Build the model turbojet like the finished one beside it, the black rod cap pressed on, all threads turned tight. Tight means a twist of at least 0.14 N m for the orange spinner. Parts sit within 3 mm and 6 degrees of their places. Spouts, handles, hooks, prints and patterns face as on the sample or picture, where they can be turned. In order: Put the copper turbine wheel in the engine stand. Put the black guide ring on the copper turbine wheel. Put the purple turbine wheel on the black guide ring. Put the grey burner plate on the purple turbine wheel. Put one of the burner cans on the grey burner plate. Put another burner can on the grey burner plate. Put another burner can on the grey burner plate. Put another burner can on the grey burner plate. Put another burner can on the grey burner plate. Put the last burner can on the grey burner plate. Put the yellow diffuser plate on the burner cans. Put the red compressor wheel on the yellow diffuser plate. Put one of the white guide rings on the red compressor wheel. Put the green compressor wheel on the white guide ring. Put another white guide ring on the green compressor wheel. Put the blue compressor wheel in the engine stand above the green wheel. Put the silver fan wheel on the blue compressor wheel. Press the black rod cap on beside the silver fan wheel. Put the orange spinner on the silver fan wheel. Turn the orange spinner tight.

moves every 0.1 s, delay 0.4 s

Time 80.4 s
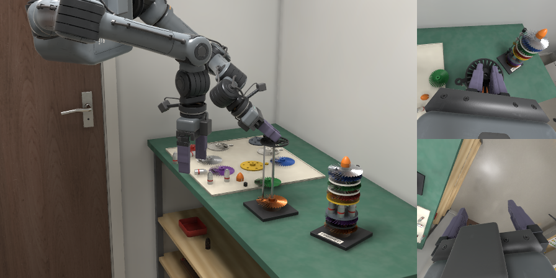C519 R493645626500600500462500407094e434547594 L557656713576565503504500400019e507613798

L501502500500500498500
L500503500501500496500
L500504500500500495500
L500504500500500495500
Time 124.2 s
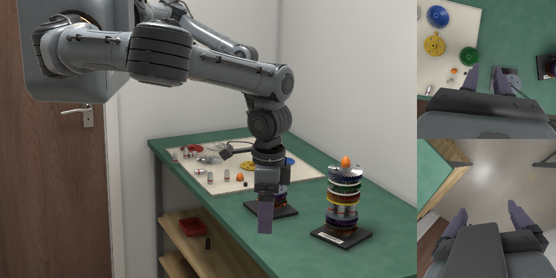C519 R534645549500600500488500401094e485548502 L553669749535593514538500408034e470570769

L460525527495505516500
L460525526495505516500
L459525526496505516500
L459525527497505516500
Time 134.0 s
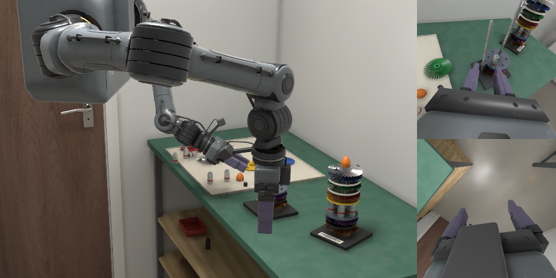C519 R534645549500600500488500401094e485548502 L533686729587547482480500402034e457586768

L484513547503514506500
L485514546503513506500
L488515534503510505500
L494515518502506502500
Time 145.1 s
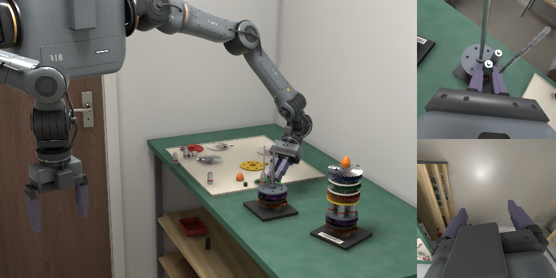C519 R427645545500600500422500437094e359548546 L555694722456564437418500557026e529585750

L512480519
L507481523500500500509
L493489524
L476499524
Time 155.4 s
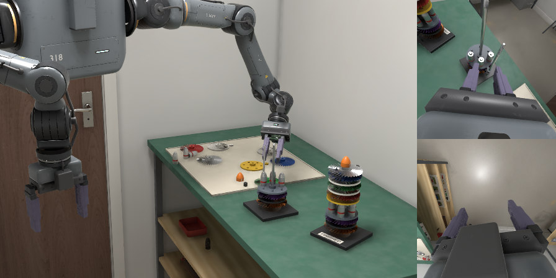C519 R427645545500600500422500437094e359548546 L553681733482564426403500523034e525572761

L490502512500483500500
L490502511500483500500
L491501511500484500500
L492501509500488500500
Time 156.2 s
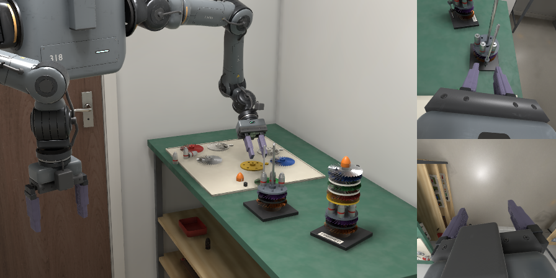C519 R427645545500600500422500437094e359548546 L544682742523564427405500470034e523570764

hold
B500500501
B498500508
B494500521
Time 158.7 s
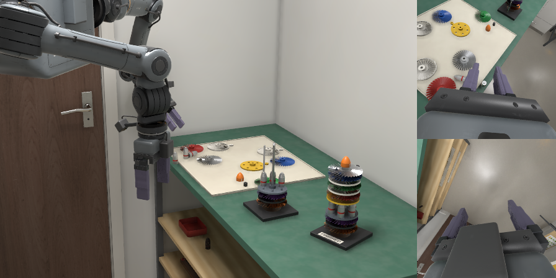C519 R472645587500600500464500407094e413548554 L474682817560564452438500422034e446570825

L500507500500481500500
L500507500500481500500
L500507500500481500500
L499507500500481500500
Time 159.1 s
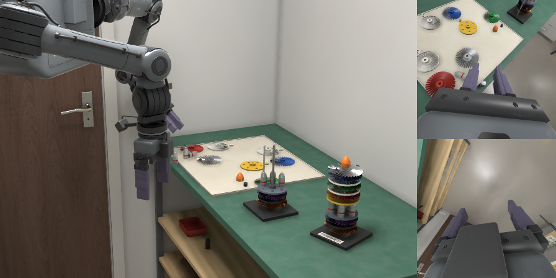C519 R472645587500600500464500407094e413548554 L474684817567564463452500412034e446571825

L498507500500481500500
L498507500500481500500
L499507499501481500500
L498506500501481500500
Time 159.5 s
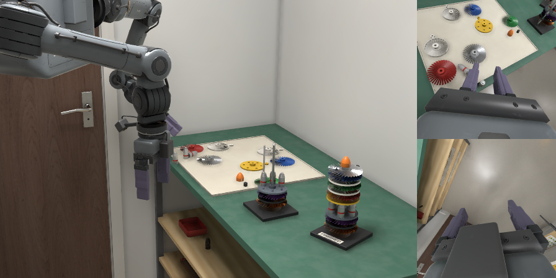C519 R472645587500600500464500407094e413548554 L474688817575564484479499402034e445574824

L498507500500481500500
L498507500500481500500
L497507499500481500500
L497507499500481500500
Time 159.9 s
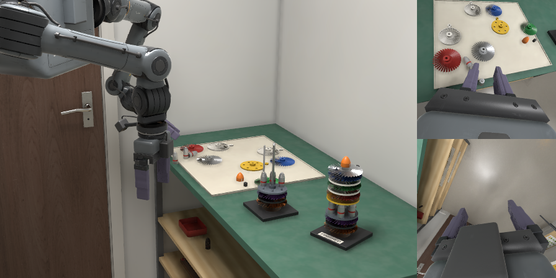C519 R472645587500600500464500407094e413548554 L473691817576564506508500400034e445578823

L497507500500481500500
L497507500500481500500
L496507499500482500500
L496507498500483500500
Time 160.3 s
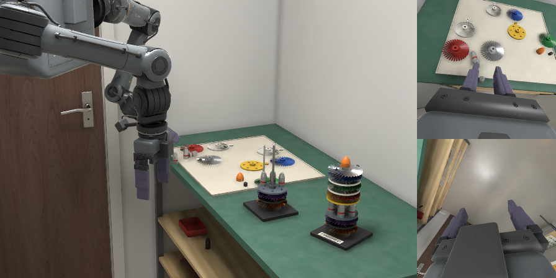C519 R472645587500600500464500407094e413548555 L472694817571564528537500407034e444583822

L497508499500485500500
L498511500500489500500
L499513500500494500500
L499508500
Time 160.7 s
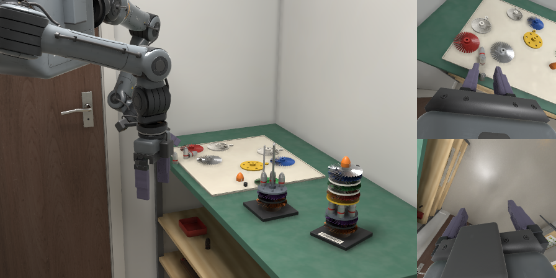C519 R472645587500600500464500407094e413548555 L470697816560564547562500421034e444588821

hold
L500500500
hold
hold
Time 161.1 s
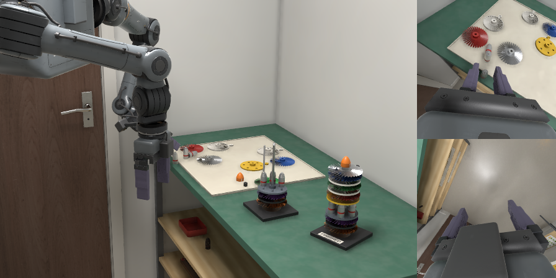C519 R472645587500600500464500407094e413548555 L470702816552564557574499433034e444592819

hold
L500506501
L500514501
L500520500
L501523499e499514493
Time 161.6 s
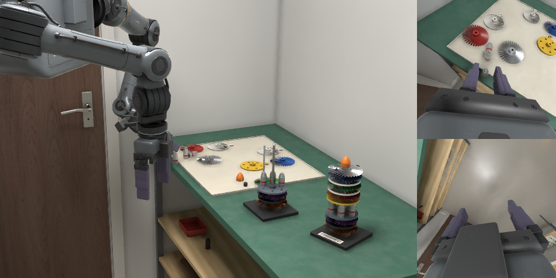C519 R472645587500600500464500407094e413548554 L469702816552564557574499433034e444592819

L501521500
L501516500
L499509500
hold
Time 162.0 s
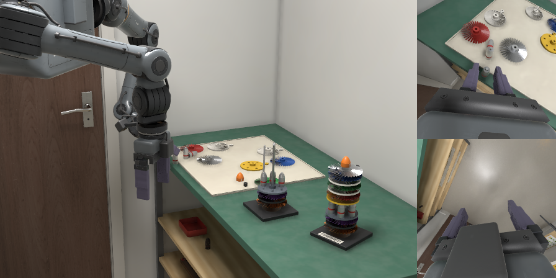C519 R472645587500600500464500407094e413548554 L470708816552564557574499433034e443596817

hold
L500500500500500501465
hold
hold
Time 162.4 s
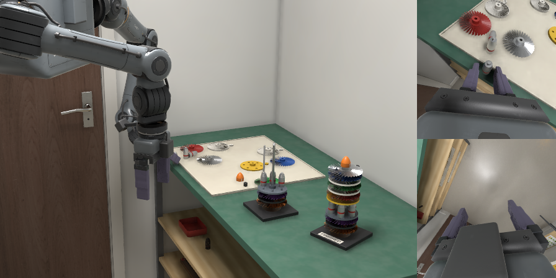C519 R472645587500600500464500407094e413548555 L470715816552564557574500433034e442600815

hold
hold
hold
hold
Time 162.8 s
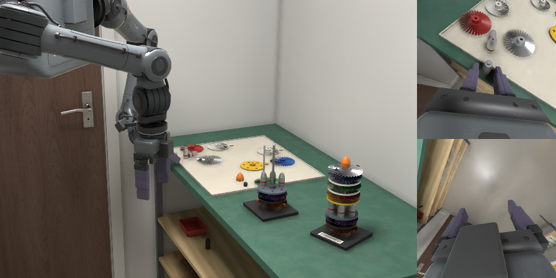C519 R472645587500600500464500407094e413548555 L470715816551565557574500433034e442600815

hold
L501499500
L502493499
L505488495
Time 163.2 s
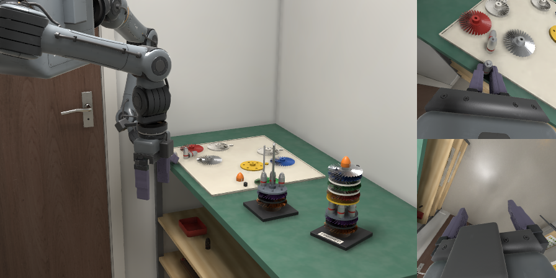C519 R472645587500600500464500407094e413548554 L470715816551565557574500433018e442600815

L513488486
L523490476500499499500
L531491468
L535491464500499500500
L536490463500499500500
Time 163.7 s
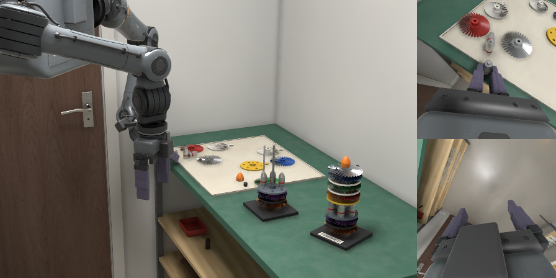C519 R472645587500600500464500407094e413548554 L471712815551565557574500433018e443598816

L536490463500499500500
L536490463500499500500
L536490462500499500500
L536490463500499500500
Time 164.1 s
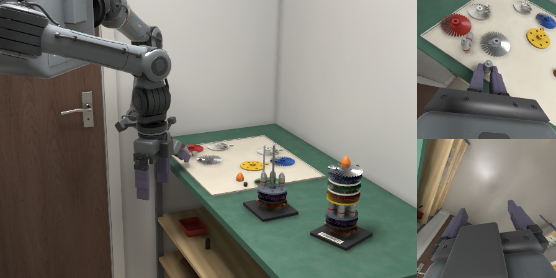C519 R472645587500600500464500407094e413548555 L483708803551564557575500434018e447599814

L535491462500499500500
L533491461500499500500
L531490459500499500500
L530490458500498500500
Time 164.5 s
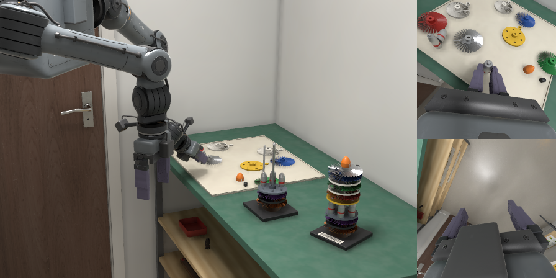C519 R472645587500600500464500407094e413548555 L500703786550564558576500435018e452604809

L528490457
L525490455
L524490455500499500500
L522490454
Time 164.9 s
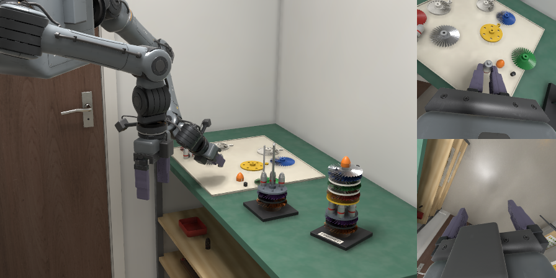C519 R472645587500600500464500407094e413548555 L515699769548564559577500437018e458611799

L520490452500499500500
L518490451499499499500
L516490451499499499500
L516490451500499500500
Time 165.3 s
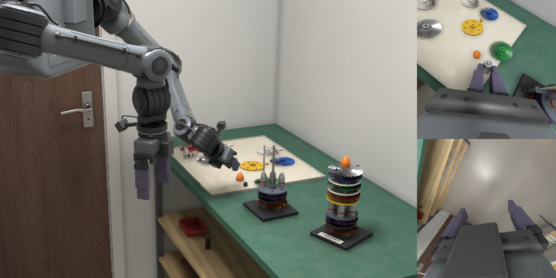C519 R472645587500600500464500407094e413548555 L526694749547564560579500438018e465617785

L516490451500499500500
L515490451500499500500
L515491452500499500500
L516491453500499500500
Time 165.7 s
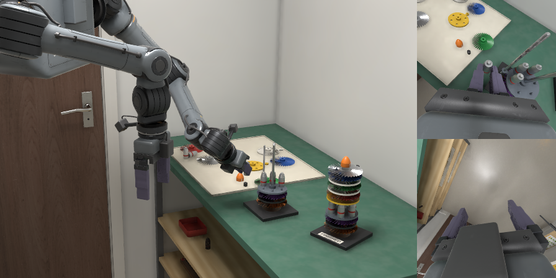C519 R472645587500600500464500407094e413548555 L535690728546564561580500440018e472620768

L517491458500499500500
L519494476
L522498496499500500500
L524501516
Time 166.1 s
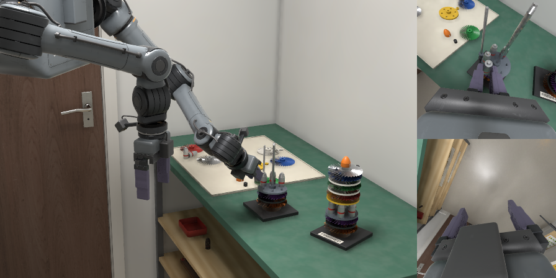C519 R472645587500600500464500407094e413548555 L542686706545564562581500441018e476621746

L523503526
L520507528e501501506
L516510523e499502501
L509514513e498502496
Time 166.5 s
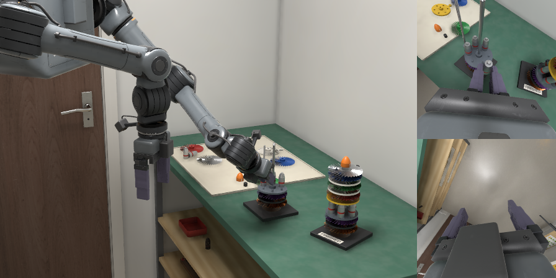C519 R472645587500600500464500407094e413548554 L550683695544564563582500442018e478618731

L504515506e498501492
L500510500e498501493
Le500500498
hold
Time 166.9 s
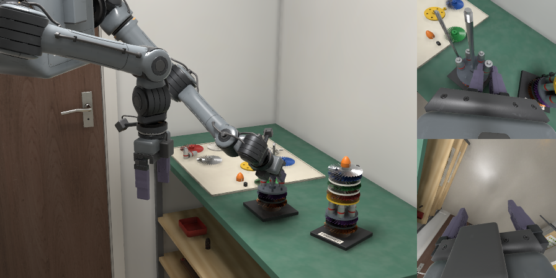C519 R472645587500600500464500407094e413548555 L559686706544565562582500442018e478618733

L500500501
hold
L500502500
L500504500
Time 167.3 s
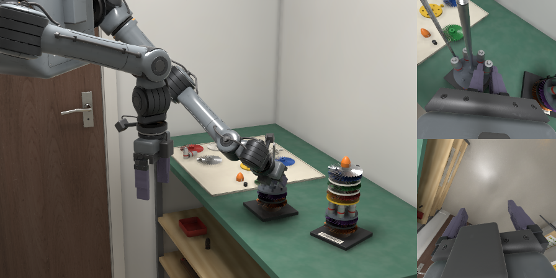C519 R472645587500600500464500407094e413548554 L560690707544565562582500442018e478618731

L500504499
L500504499
L500504499
L500504500
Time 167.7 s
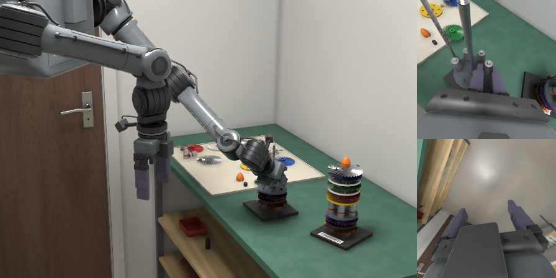C519 R472645587500600500464500407094e413548554 L560691708544565562582500442018e477618731

L500504500
L500504500
hold
L500501500
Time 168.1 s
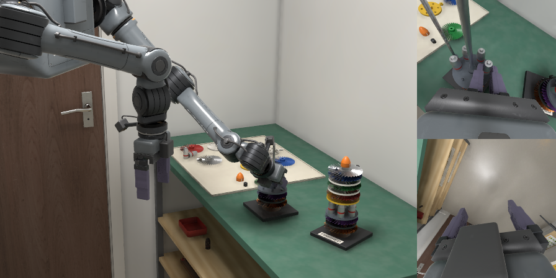C519 R472645587500600500464500407094e413548554 L560693708544565562582500442018e477618729

hold
hold
L500500500500499500510
L500500500500499500507
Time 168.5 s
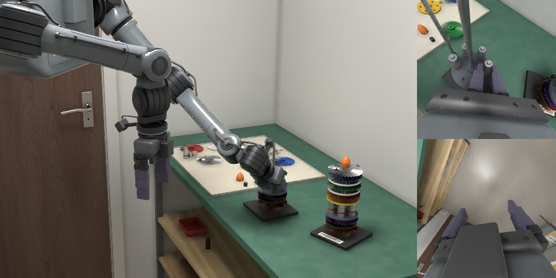C519 R472645587500600500464500407094e413548554 L560694708544565562582500442018e477618727

hold
hold
L499499499
L497495495
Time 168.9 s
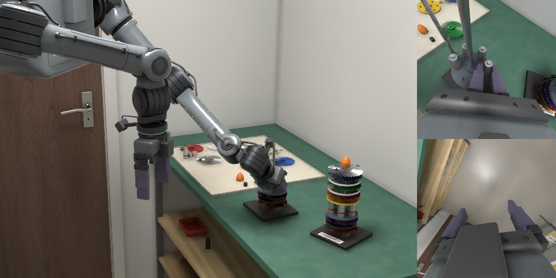C519 R472645587500600500464500407094e413548554 L560694708544564562582500443018e477618727

L493489490
L488483485
L484480484500500501503
L481484496498501502500
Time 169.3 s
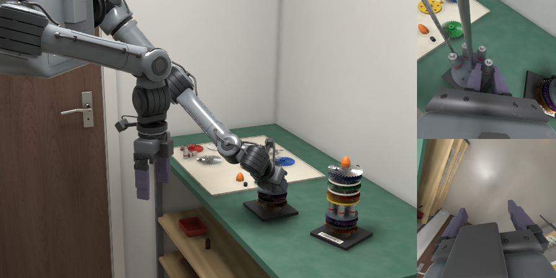C519 R472645587500600500464500407094e413548554 L560694707544565563582500443025e477618727

L477490511495501504500
L472498528493501506500
L469501537491501507500
L468503542491501507500
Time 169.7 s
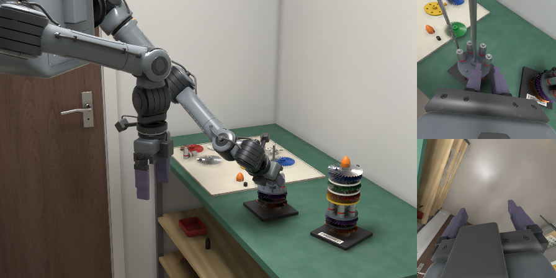C519 R472645587500600500464500407094e413548554 L555687701544565562582500443025e477618731

L468503542491501507500
L468502540490501508500
L468502540490501508500
L469502540491501507500
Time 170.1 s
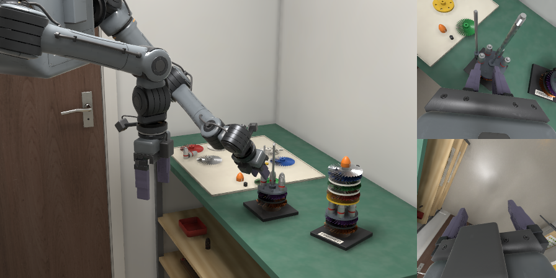C519 R472645587500600500464500407094e413548554 L543685711539575554581500441028e473624753

L469502540491501507500
L470503541491501508500e440515508
L471504542491501508500e439515493
L474504543490501508500e440515478
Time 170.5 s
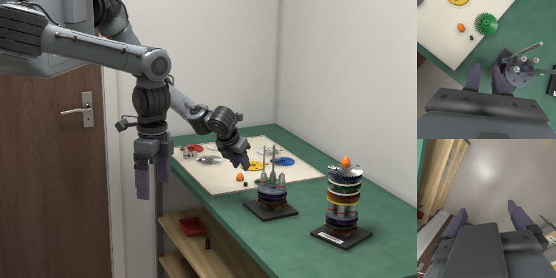C519 R472645587500600500464500407094e413548554 L529686729531586541579500439028e454630774

L476505545491501508500
L477507546491501508500
L479508546491501508500
L481509545491501508500
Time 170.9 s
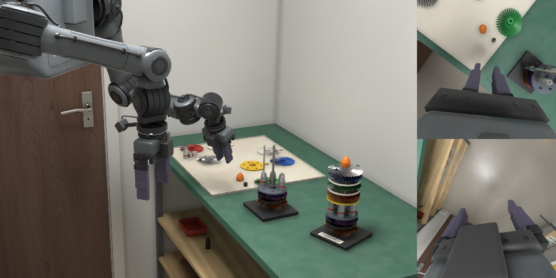C519 R472645587500600500464500407094e413548554 L515687747521594527578500438028e427636777

L484509546491501508500e513505459
L486510546491502508500e526503469
L487511545491502508500e535501485
L489511546491501508500e540499501
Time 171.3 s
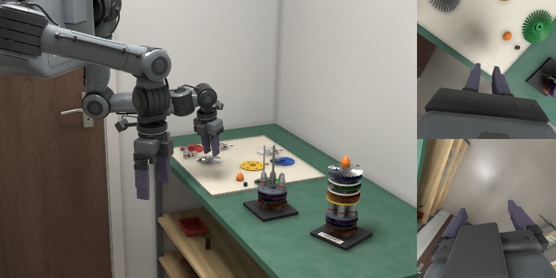C519 R472645587500600500464500407094e413548554 L504689767510599512577500436028e410642758

L489511548491501509500e541497514
L489511548491501509500e539495526
L489510548491501508500e535492535
L489510548492501508500e531487543
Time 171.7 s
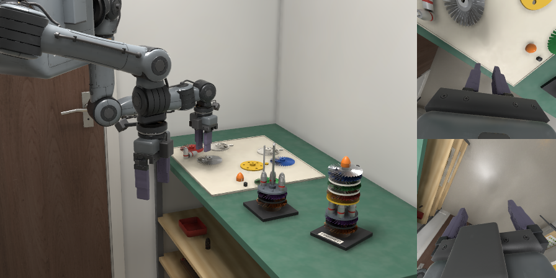C519 R472645587500600500464500407094e413548554 L497694788498600497575500434028e420643744

L489510548492501508500e527482552
L490510546492501508500e522476559
L491511542492502507500e517471561
L493513528495501505500e510474547
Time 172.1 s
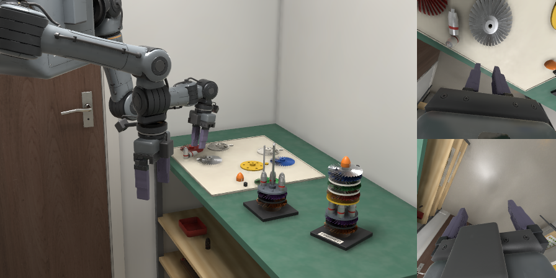C519 R472645587500600500464500407094e413548554 L492699809485597483574500433028e437641755

L495513513498500503500e505482529
L498510502
hold
hold
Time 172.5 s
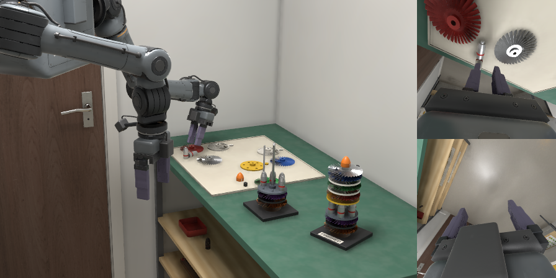C519 R472645587500600500464500407094e413548554 L487703829473592471573500431028e447630780

L500500500
L500501500
L500508500500501500500
L500515499e503490513
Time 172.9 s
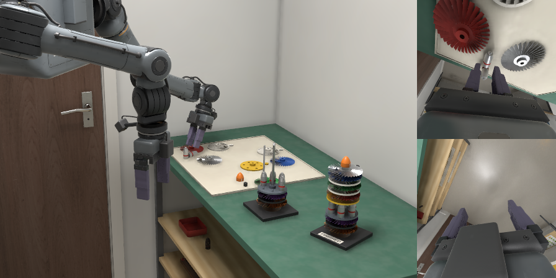C519 R472645587500600500464500407094e413548554 L486707833471591469573500431028e449625788

L500517499500501500500
L500516500
L500511499500501500500
hold
hold
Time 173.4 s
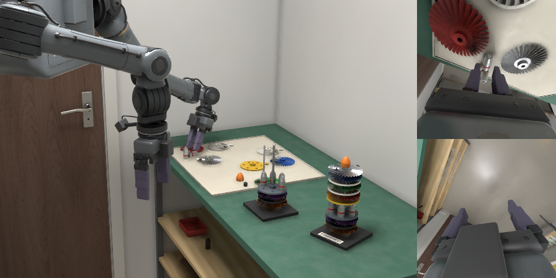C519 R472645587500600500464500407094e413548554 L486711833470591470572500431028e449623791

L500500500500500499472
L500500500
hold
hold
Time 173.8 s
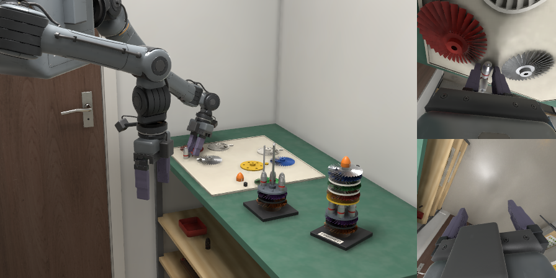C519 R472645587500600500464500407094e413548554 L486715832470590470571500430028e451620794

hold
hold
L500499500
L502493498e498503498
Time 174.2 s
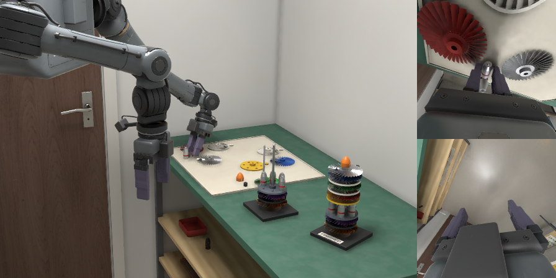C519 R472645587500600500464500407094e413548554 L486715832471591470571500430020e451621793

L504488494501500499500e495508492
L512489483504500496500
L519492471507500493500
L525494461509501491500
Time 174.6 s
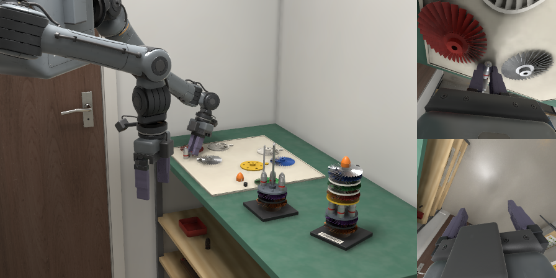C519 R472645587500600500464500407094e413548554 L486715832471591470571500430018e451621793

L529493458510501490500
L531492457511501489500
L531491457511501488500
L531491456510501488500
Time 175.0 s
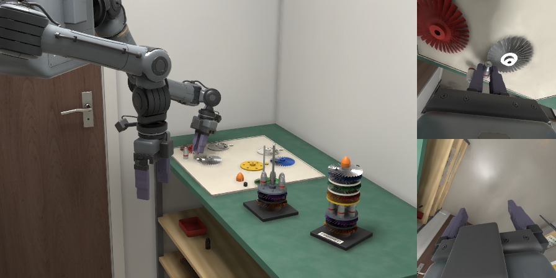C519 R472645587500600500464500407094e413548555 L493710824478595478571500429018e447629783

L531491457510501489500
L530491457510501489500
L529491456510501488500
L528491455510501488500
